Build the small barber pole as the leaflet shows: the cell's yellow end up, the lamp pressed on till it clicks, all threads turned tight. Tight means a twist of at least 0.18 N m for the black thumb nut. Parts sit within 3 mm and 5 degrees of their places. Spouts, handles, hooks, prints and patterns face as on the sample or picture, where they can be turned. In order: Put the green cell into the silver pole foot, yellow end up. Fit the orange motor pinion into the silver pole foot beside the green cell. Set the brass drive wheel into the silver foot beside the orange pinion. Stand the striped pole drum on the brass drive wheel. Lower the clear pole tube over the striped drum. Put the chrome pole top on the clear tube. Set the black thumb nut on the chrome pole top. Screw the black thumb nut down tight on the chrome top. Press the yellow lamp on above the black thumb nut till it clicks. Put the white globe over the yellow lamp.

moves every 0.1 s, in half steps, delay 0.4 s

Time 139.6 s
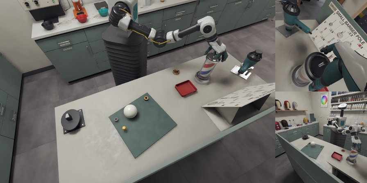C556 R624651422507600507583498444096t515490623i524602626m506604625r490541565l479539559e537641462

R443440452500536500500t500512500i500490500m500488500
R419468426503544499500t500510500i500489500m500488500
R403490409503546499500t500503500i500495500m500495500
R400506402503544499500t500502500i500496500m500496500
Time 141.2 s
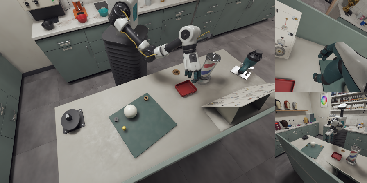C556 R570640367513599500509499400046t515516625i523578625m506578625r490540566l479539560e516648427

R391544424501544503500
R389546430501546504500
R385546435501548504500
R385548443501550503500
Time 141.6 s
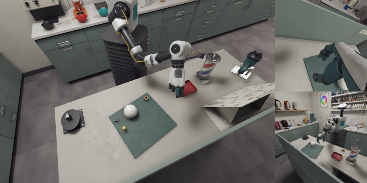C556 R550649348512599497480499402046t515516625i523578625m506578625r490540566l479539560e500651416

R380548450501552503500
R377548457503554503500
R376546467503554503500
R371548480505558504500
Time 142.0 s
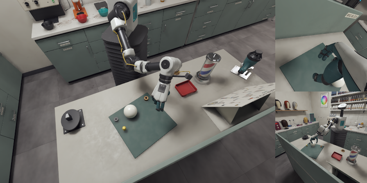C556 R528660333509599494451499413046t515516625i523577625m506578625r490540566l479539560e485650408

R370548495505558504500
R369548508506560502500
R374546520504558501500
R386544531506552502500
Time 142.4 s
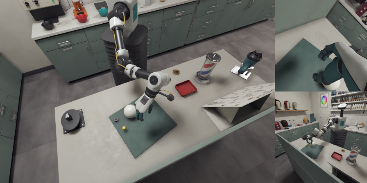C556 R503670323505600494422500437046t515516625i523577625m506578625r490540566l479539560e473647404

R406538536504544501500
R424536538504538499500
R439536537504530499500
R457540531504522499500
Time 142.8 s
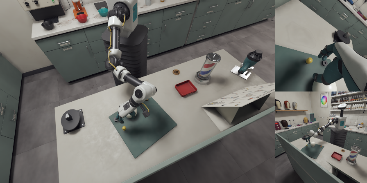C556 R477681323501600496404500474046t515516625i523577625m506578625r490540566l479539560e458643401

R475536523502514501500
R489520513
R497504508
hold
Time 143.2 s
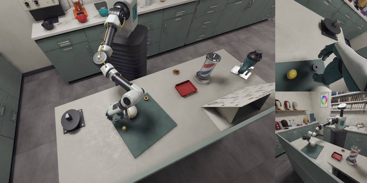C556 R461690330500600499400500500046t515516625i523577625m506578625r490540566l479539560e443633400

hold
hold
hold
R500494506
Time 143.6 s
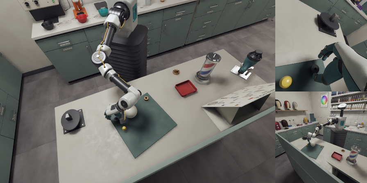C556 R458695332499600500400499507046t515516625i523577625m506578625r490540566l479539560e441634400

R499494508
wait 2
R502514507501502498500
R503532510
R505542510
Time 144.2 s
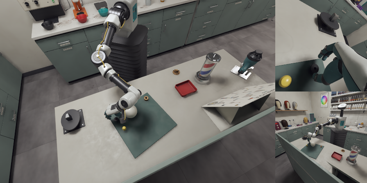C556 R458695332499600500400499506046t515516625i523577625m506578625r490540566l479539560e441633400

R502532507
R502518505
R501504504
hold
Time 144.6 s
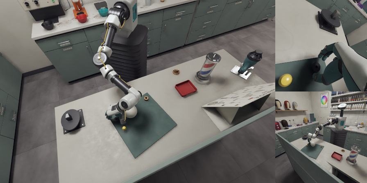C556 R458699333500600500400500507046t515516625i523577625m506578625r490540566l479539560e442637401

hold
hold
Rt500512500i500488500m500488500
R499494504
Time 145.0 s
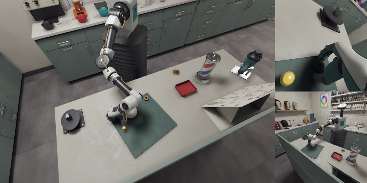C556 R459703333500600500400500507046t515516625i523577625m506578625r490540566l479539560e445643403

Rt500513500i500488500m500488500
Rt500502499i500499500m500499500
Rt500506498i500497499m500498499r500500499l500500499
R498496506t501512496i499495498m500496498r500500497l500500497
Rt501514496i499493498m500494497l501500497
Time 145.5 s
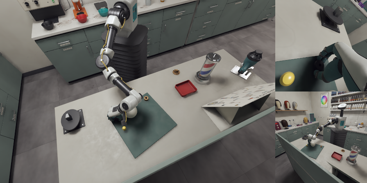C556 R459703333500600500400500507025t515526625i524567626m506567625r490540566l479539560e445643403

Rt501512497r500500497
Rt501512497i499492498m499493498r500500497l501501497
hold
Rm500494498r500500497l500500498
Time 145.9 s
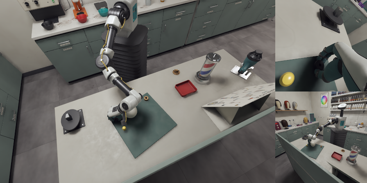C556 R458703333500600500400500507022t515529624i524566625m507566625r490540564l479539558e445643403

Rt502513497r500501497l500500498
hold
R501478503500498500500
R504448501500496500500r500501498l500501498
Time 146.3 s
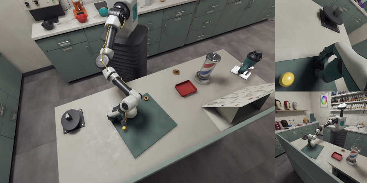C556 R458703333500600500400500507021t515529624i524566625m506565625r490540561l479540554e445642403

R522418493497484501500
R549402482496464501500
R578406478496446499500r499501499l500501499
R597422480496436499500
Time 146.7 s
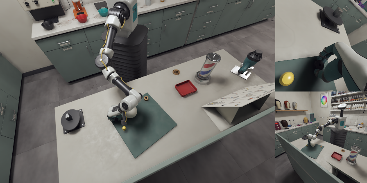C556 R459701333500600500400500506022t515529624i524566625m507565625r490541558l479540553e444642403

R610438489496430499500
R616452502494428498500
R618460515494428498500
R624466528497428497500
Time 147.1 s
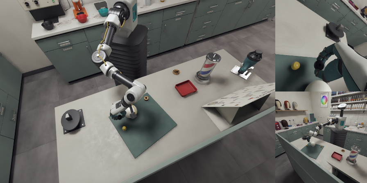C556 R470684329501600498402500479022t515529624i524566625m507565625r490542556l478541551e443632399

R626468540497430497500
R628472551499430497500
R627474561498434499500
R626476569500436500500
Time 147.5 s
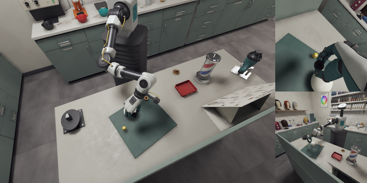C556 R494674329503600496424500435022t515529624i524566625m507565625r490543556l478542551e449639400

R620476578500440500500
R615476587500442500500
R608480595501444503500
R600482598501446504500
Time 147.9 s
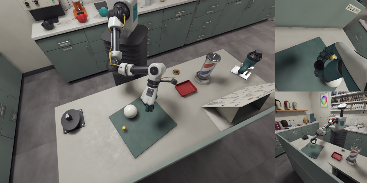C556 R519669339506600497462500407022t515529624i524566625m507565625r490543556l478542551e461650405

R591488608500446506500
R574496612498444506500
R551508606498448506500
R521518582499458504500
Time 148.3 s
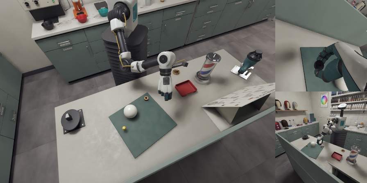C556 R542665357505600500502500400022t515529624i524566625m507565625r490543556l478542551e478660414

R502520552501472503500
R498510523
hold
hold
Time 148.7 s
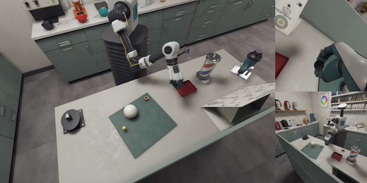C556 R556666378501600499537499407022t515529624i524566625m507565625r490543556l478542551e491668427

hold
R499496504
hold
B502503498
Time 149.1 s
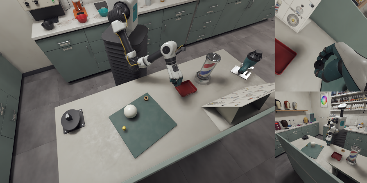C556 R556668382500600500545500411022t515529624i524566625m507565625r490543556l478542551e489671430

B509513493
B518526486
B526537479
B531544476
B533546475
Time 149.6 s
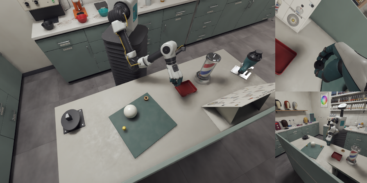C556 R556668382500600500545500411022t515529624i524566625m507565625r490543556l478542551e490671430

B530541477
B523532482
B514520489
hold
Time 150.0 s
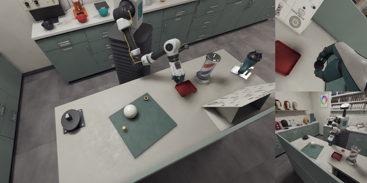C556 R562668388500600500540500408022t515529624i524566625m507565625r490543556l478542551e500671440

hold
hold
hold
Ri499492498m500496499
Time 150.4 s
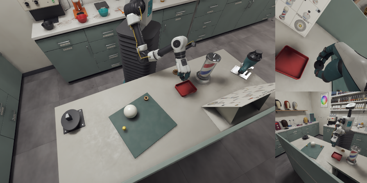C556 R570668393499600500535500406022t515529624i524566625m507565625r490543556l478542551e508671447

hold
hold
hold
hold
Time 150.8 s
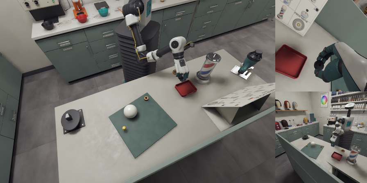C556 R568668392500600500535500406022t515529624i524566625m507565625r490543556l478542551e508671447

hold
R524474510500494500500
R553450517500486500500
R583424521500474500500
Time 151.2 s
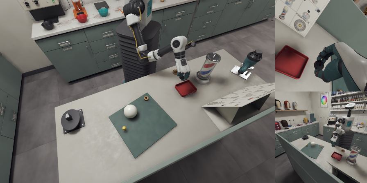C556 R569668393500600500535500406022t515529624i524566625m507565625r490543556l478542551e508671448

R598416522500466502500
R602404527498460501500
R602404536498456500500
R598406547498456500500
